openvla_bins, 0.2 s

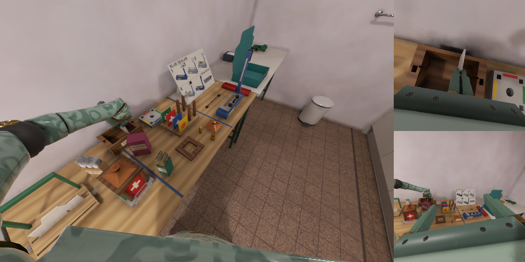R 334 -41 76, -53 -59 61, 75 -66 3, 110. L -431 -36 731, -47 29 84, 57 -62 53, 3. Base. Head 6 49. Camera 630, 0 -66 -75

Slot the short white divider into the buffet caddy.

128 128 128 128 128 128 255 128 128 128 128 128 128 1 128 128 128 128 128
